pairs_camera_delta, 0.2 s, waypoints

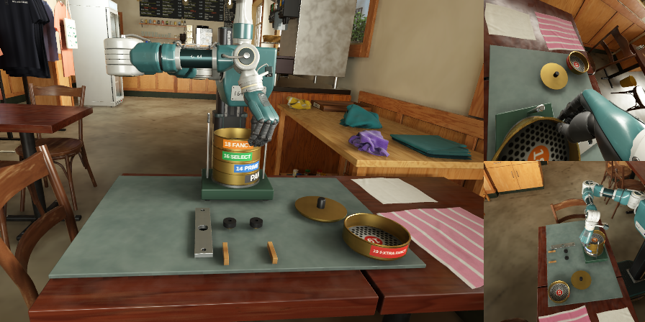R 44 -57 867, -27 84 47, 74 49 -46, 0, tips 15 38 124, 21 52 126, 3 51 125, -12 46 121, -28 49 109. Base. Camera 412, 6 -94 -33

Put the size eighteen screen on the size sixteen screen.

position x=+1 y=+0 z=-1 rotation rx=+0.8 ry=+0.3 rz=+0.3 thumb thumb_x=+0 thumb_y=-1 thumb_z=+0 index index_x=+0 index_y=+2 index_z=+0 middle middle_x=+0 middle_y=+2 middle_z=+0 ring ring_x=+0 ring_y=+2 ring_z=+0 little little_x=+0 little_y=+3 little_z=+0 | base forward=+0 left=+1 turn_left=+0.0
